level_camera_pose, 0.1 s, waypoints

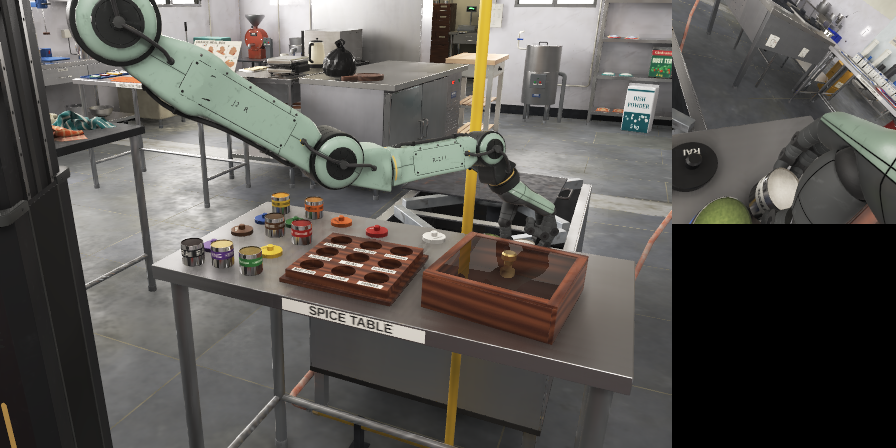R 415 514 1207, 0 100 0, 99 0 16, 42, tips 20 25 149, 31 86 150, 8 86 150, -14 49 71. Base. Camera 558, 0 36 93, 100 0 0
R604629552500600500599500516042t500500500i500500500m500500500r500500500 B500500500

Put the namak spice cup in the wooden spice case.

R604624552500600500599500516028t502519496i499489498m499491498r500502496
